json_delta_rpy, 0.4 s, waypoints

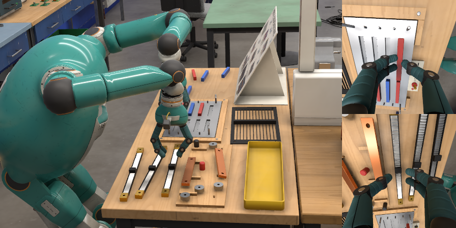R 417 -394 61, -7 1 -100, -100 6 7, 28, tips 0 -24 145, 12 22 147, -12 22 147. L 409 -97 52, 5 -5 -100, -100 7 -5, 6, tips 0 13 145, 12 -10 147, -12 -10 146. Base. Camera 575 -1830 779, -10 92 -39, 100 8 -6

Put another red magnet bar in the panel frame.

{"right": {"position": {"x": -0.1, "y": 0.4, "z": 0.5}, "thumb": {"thumb_x": 0.0, "thumb_y": -0.3, "thumb_z": 0.1}, "index": {"index_x": 0.0, "index_y": 0.4, "index_z": 0.1}, "middle": {"middle_x": 0.0, "middle_y": 0.4, "middle_z": 0.1}}, "left": {"position": {"x": -0.3, "y": 0.6, "z": -8.2}, "rotation": {"roll": -0.7, "pitch": 0.0, "yaw": 0.0}, "grip": 0.00, "thumb": {"thumb_x": 0.0, "thumb_y": -16.8, "thumb_z": -8.0}, "index": {"index_x": 0.0, "index_y": 13.2, "index_z": -5.6}, "middle": {"middle_x": 0.0, "middle_y": 12.3, "middle_z": -5.7}}, "base": {"forward": 0.1, "left": 0.1, "turn_left": 0.0}}
